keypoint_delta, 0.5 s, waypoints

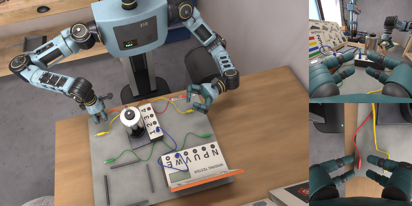R -301 793 382, 6 100 1, 34 -1 -94, 23, tips 19 -20 109, 19 20 109, -19 19 109, -19 -20 109. L 91 686 362, -86 1 -50, -50 -4 86, 23, tips 19 20 110, 19 -20 109, -19 -20 109, -19 19 109. Base. Camera 848, -6 88 48, 100 7 0

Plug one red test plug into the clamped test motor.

R500509501498500498496501506t500502498i500497498m500496498r500503498 L500500500t500500500i500500500m500500500r500499500 B500500500
